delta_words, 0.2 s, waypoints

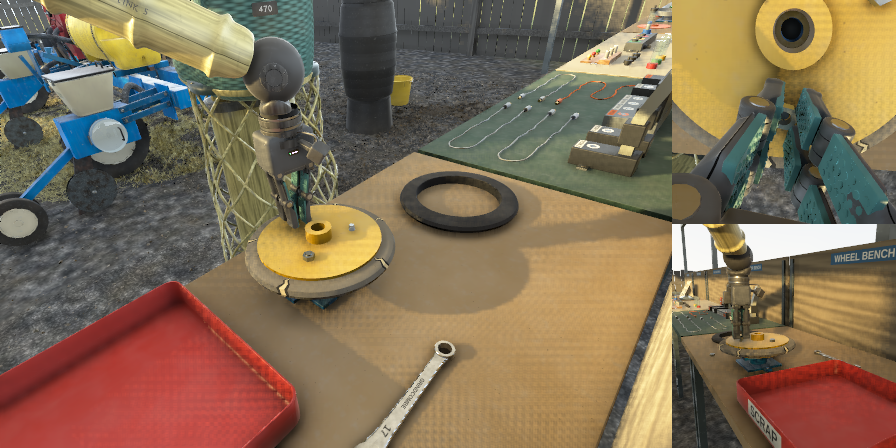R -96 346 568, 0 100 0, -81 0 -58, 12. Base. Camera 462, -4 55 83, 100 7 0

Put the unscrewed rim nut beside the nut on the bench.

R up 3 tipaway 0 close 12 B500500500
